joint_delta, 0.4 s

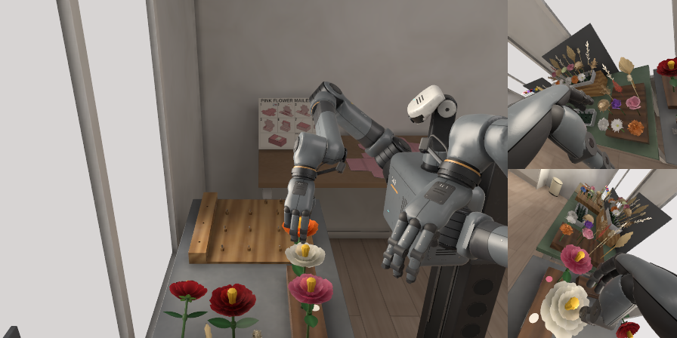R joints 123 47 -88 113 110 -44 25, 441 154 303, 0 0 -100, 37 93 0, 33, tips 17 22 123, 26 72 125, 6 71 125, -13 40 67. L joints 106 136 -58 103 -84 107 -155, 300 478 472, 1 0 -100, -82 -58 -1, 96, tips 17 13 122, 29 -106 123, 6 -107 125, -18 -107 121. Torso joints 584. Base. Camera 594 1067 910, -3 -91 -42, -100 4 -1

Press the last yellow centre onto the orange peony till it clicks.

R501501479531468527534499t500499500i500500500m500500500r500500500 B500500500
